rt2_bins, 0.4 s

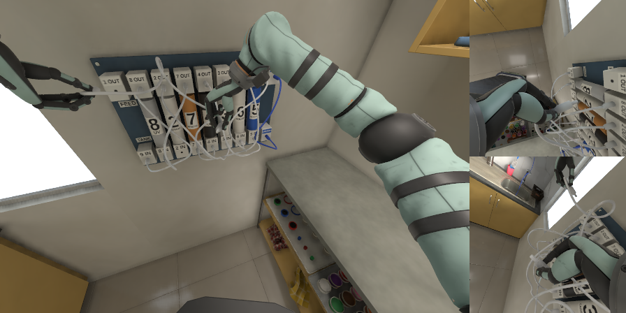R 454 68 1306, -8 2 -100, 12 99 1, 3, tips 14 28 104, 13 49 105, 6 38 53. L 392 322 1405, 82 -41 -39, 28 -30 91, 0, tips 11 -31 105, 18 -46 106, 3 -42 105. Base. Head 4 38. Camera 92 2 1502, 77 6 -64, 7 -100 0

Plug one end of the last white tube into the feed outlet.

0 129 132 127 127 128 128 255 128 128 128 128 128 128 128 128 128 129 133 127 127 128 128 255 128 128 128 128 128 128 128 128 128 128 128 128 128 128
